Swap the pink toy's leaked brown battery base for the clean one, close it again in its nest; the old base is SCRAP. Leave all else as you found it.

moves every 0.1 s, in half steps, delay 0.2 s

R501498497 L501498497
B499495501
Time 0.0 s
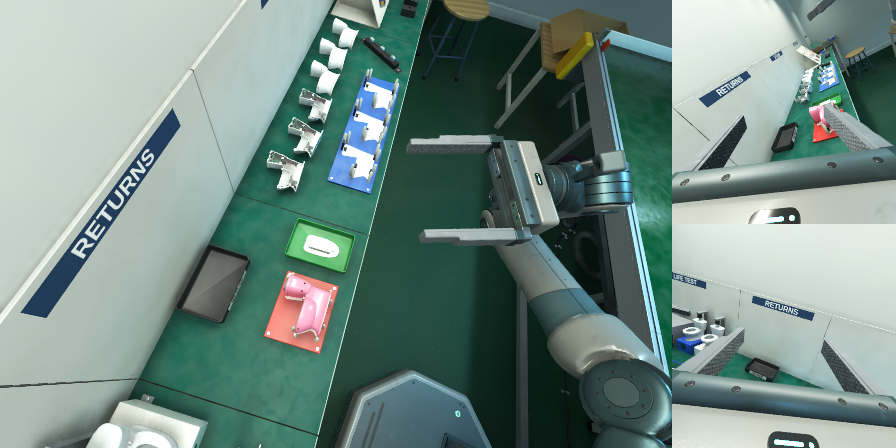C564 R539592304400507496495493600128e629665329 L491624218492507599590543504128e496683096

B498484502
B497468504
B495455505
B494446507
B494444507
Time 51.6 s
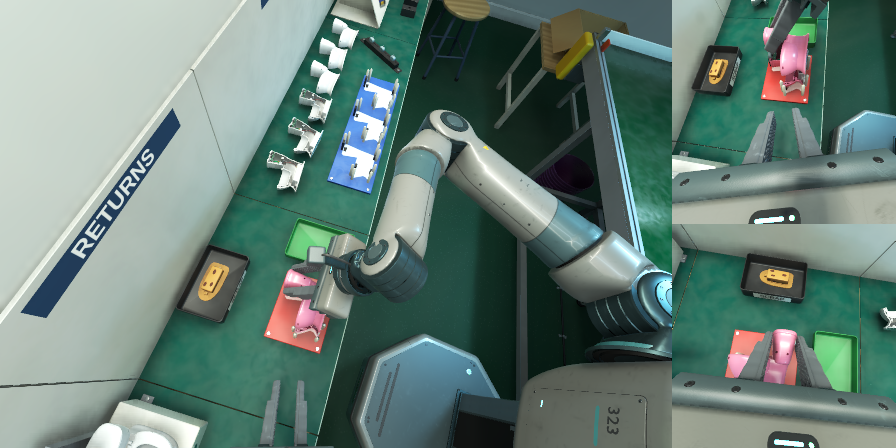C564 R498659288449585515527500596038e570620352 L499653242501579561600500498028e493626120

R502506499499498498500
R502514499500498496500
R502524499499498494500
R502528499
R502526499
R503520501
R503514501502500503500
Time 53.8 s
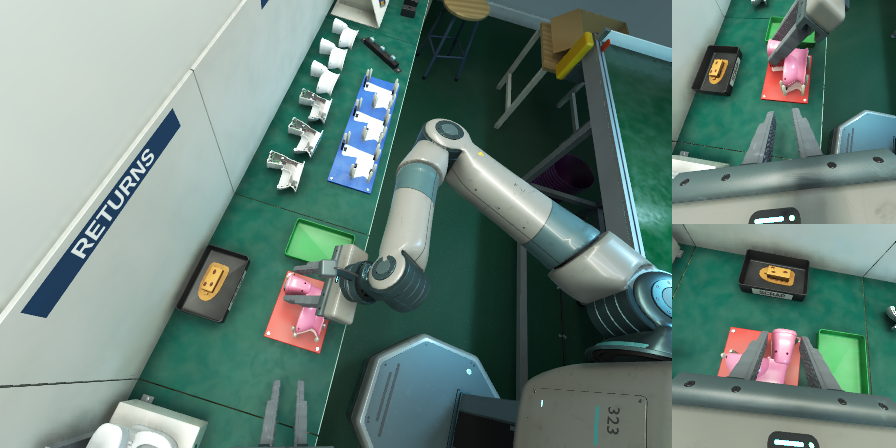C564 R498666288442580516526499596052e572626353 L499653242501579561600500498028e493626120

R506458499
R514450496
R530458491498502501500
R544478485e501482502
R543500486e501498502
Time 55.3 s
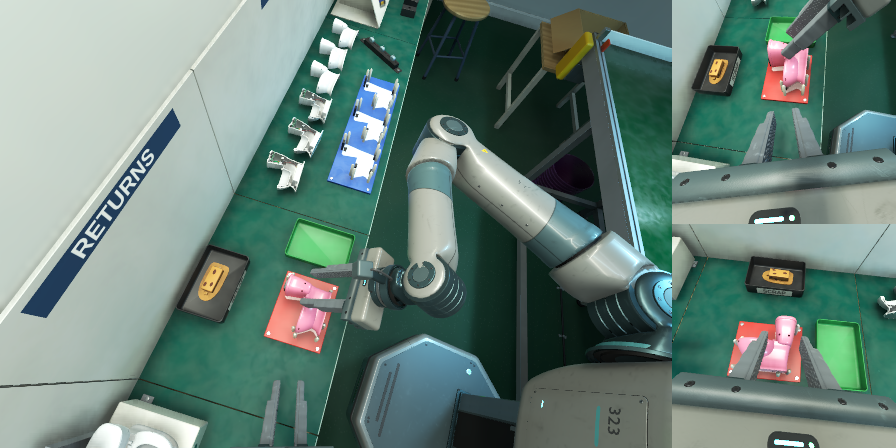C564 R507660285438577516529504596052e573625354 L499653242501579561600500498028e493626120

R494462501
R498472501
hold
hold
hold
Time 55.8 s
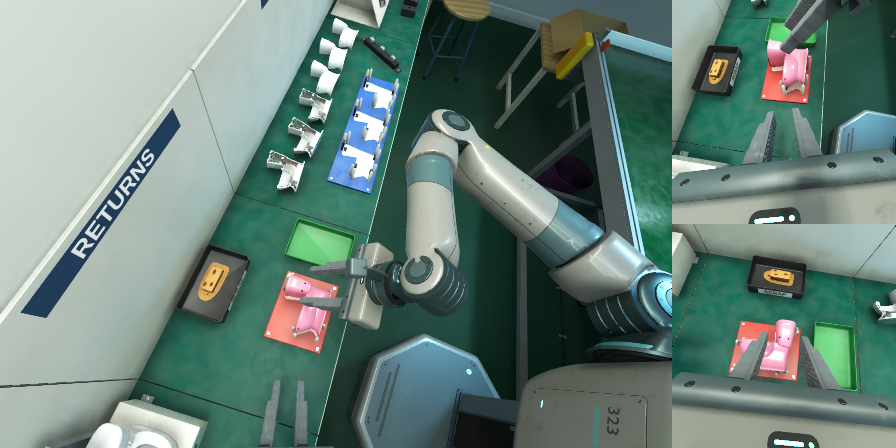C564 R506655285442580516527500596052e571620353 L499653242501579561600500498028e493626120

R504494510500500500540 L502498499500500500540
R506486522500500500540 L502498499500500500540
R510470543500500500540 L503498501500500500540
R514458562500500500518e556474541 L503498501501500502532
R518444583e577464554
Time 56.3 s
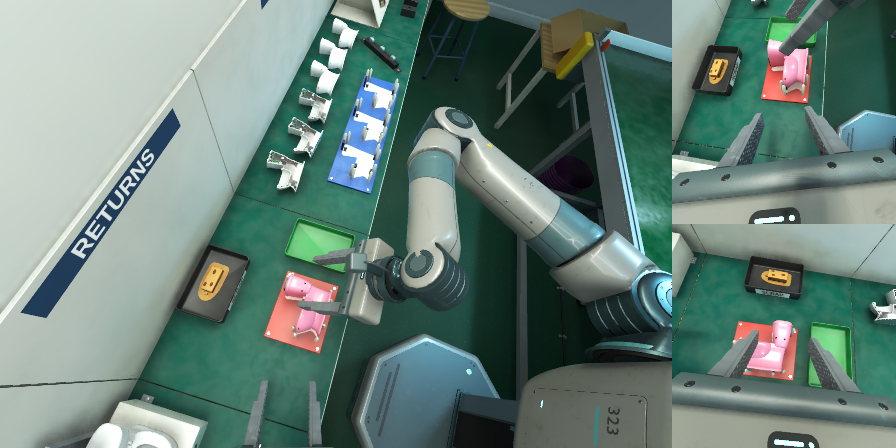C564 R507654287442580516527500596092e572619354 L499653241501579561600499498068e493626120

R521438595
R520436593 L503496501500500500500
R519448580 L503500501
R512460558
R509472537
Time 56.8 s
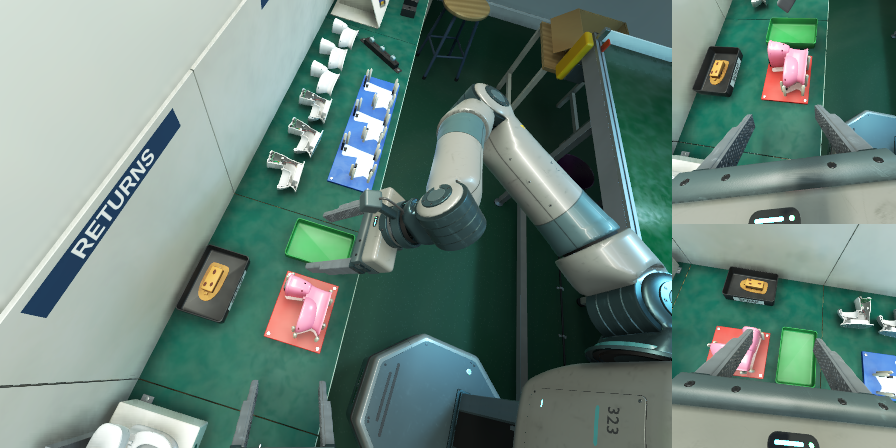C564 R510642306442580516527500596100e588612364 L499653242501579562600500498100e493626120

R504484518
hold
R503498501
hold
hold
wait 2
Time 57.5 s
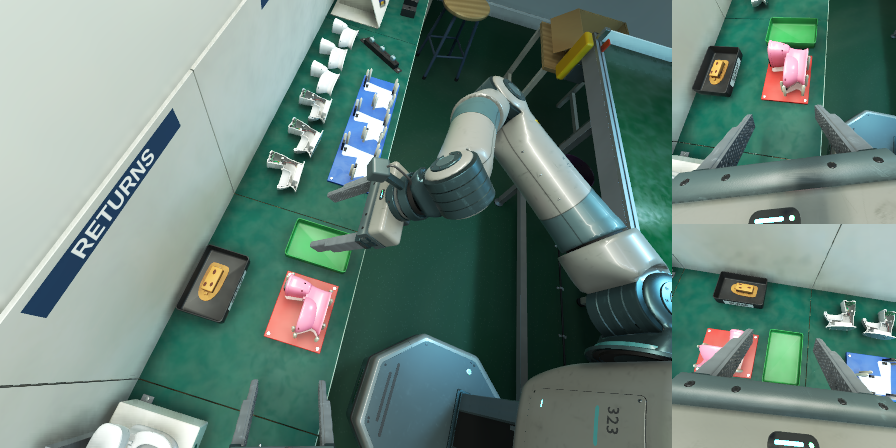C564 R511638312442580516527500596100e595610368 L499653242501579562600500498100e493626120

hold
R501500497
hold
hold
hold
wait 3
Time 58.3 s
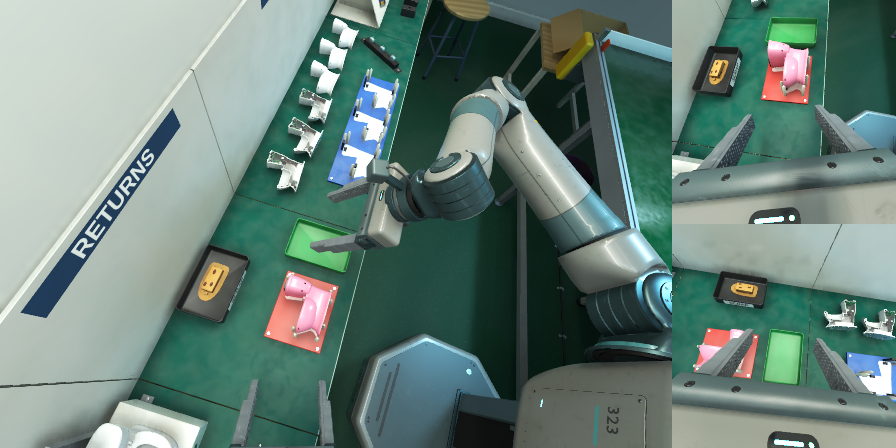C564 R511638312442580516527500596100e595610368 L499653242501579562600500498100e493626120

hold
hold
hold
hold
hold
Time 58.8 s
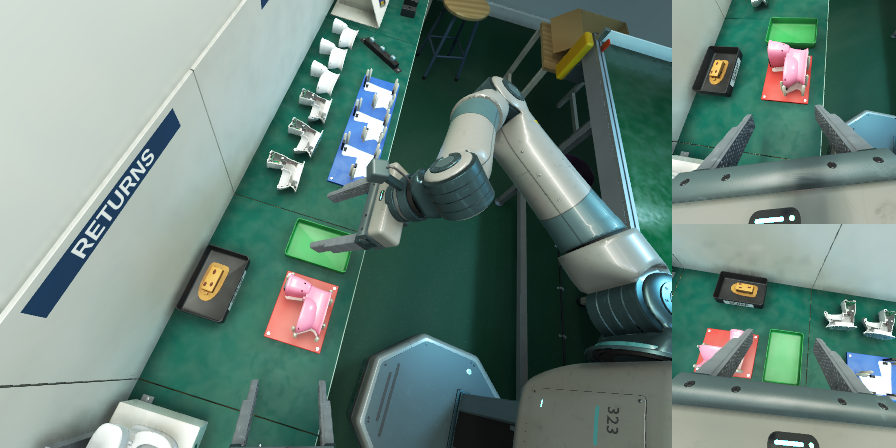C564 R511638312442580516527500596100e595610368 L499653242501579562600500498100e493626120

done
